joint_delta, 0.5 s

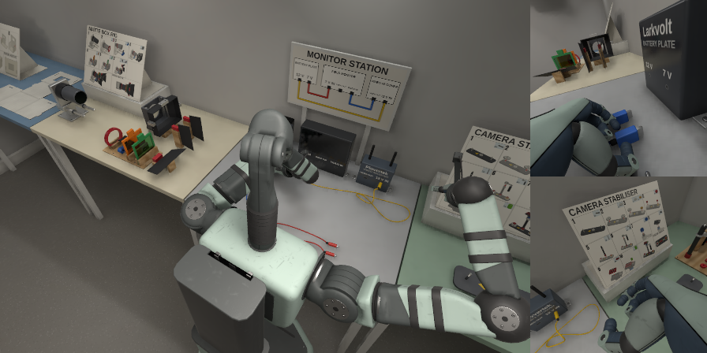R joints 167 66 55 110 82 -12 30, 470 -332 311, 44 60 -66, 53 -77 -35, 13, tips 14 21 91, 14 57 92, 5 37 62, -9 34 55. L joints 114 -15 15 83 66 -13 109, 580 249 13, 56 24 -80, 27 -96 -10, 12, tips 14 -21 91, 14 -56 91, 6 -37 62, -9 -34 56. Torso joints 623. Base. Camera -287 -222 955, 59 37 -71, 54 -84 1

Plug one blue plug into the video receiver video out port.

R500500500500499500500501t500500500i500500500m500500500r500500500 L484498495489499503503498t500498500i500501500m500500501r500500500
